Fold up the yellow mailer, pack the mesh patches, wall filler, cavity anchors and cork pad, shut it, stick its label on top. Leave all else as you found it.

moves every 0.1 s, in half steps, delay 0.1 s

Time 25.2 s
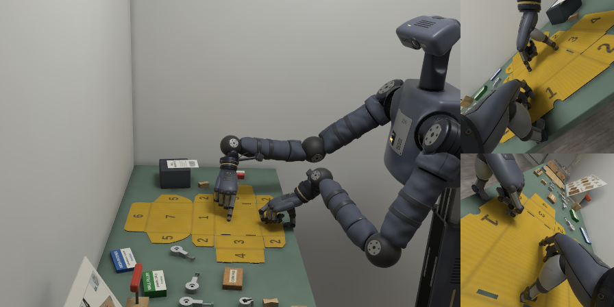C520 R511700657497600499494499400075t515484621i515605624m506544574r490540566l479539560e584659702 L548703637488599501599512494031t516485607i516421608m506456574r490460566l479461559e611680565

Rt496509501 L477508500
L477508500
L475504499
Ri507486504 L473502498t500499500e488492497
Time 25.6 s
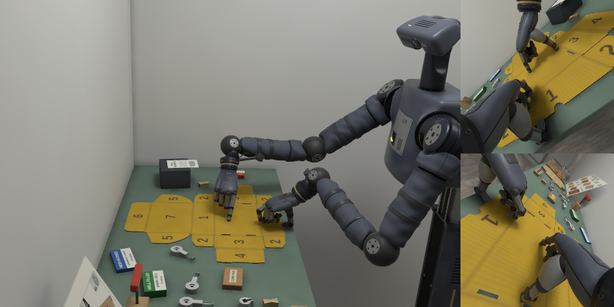C520 R511700657497600499494499400075t514484621i515605624m506544574r490540566l479539560e584659702 L546703638488599501599512493033t516486608i516421608m506456574r490460566l479461559e610679566

L471498498
L471492498t499496499
L472488499t499493498
Rt497508502 L471484498
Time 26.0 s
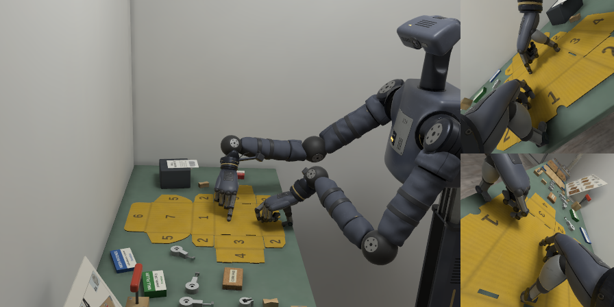C520 R511700657497600499494499400075t514485621i515605624m506544574r490540566l479539560e584659702 L545702637489599501599511493037t517491610i516421608m506456574r490460566l479461559e609678565

L468482499t498490496
Rt498509502 L466480498t498489495
L462478498499494502500t498488494
R507562507 L456478494499488502500t498487494
